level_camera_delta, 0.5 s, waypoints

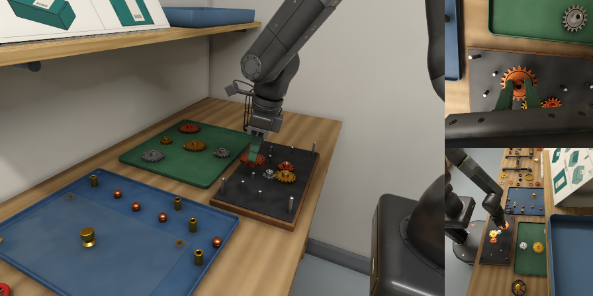R 89 333 630, -13 99 4, 26 -1 96, 18. Camera 428, 2 45 89, 100 -4 0

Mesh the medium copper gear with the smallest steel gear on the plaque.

R503501492500499500482
